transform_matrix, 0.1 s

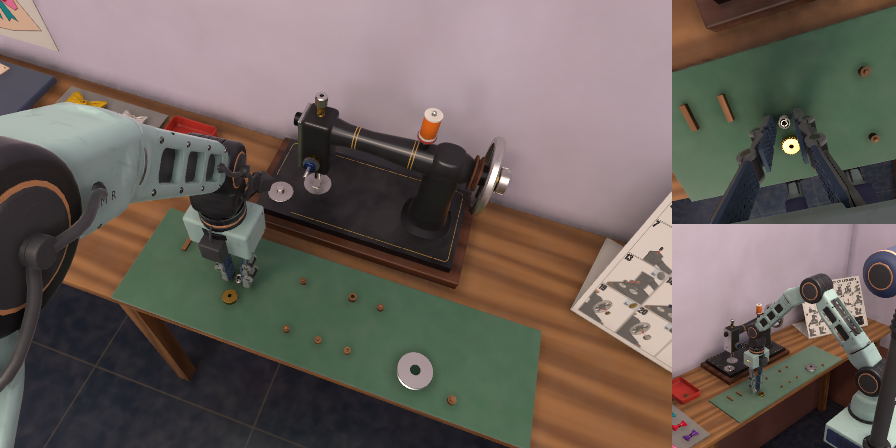R 547 44 35, 0 1 -100, -1 -100 -1, 24. Base. Camera 244 -183 750, 53 12 -84, 31 -95 6
matrix: 1.000 -0.015 -0.002 0.547 -0.015 -1.000 0.005 0.044 -0.002 -0.005 -1.000 0.035; gripper: 0.024
base: 0.000 0.000 0.000

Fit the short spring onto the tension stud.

matrix: 1.000 -0.015 -0.001 0.547 -0.015 -1.000 0.005 0.044 -0.001 -0.005 -1.000 0.030
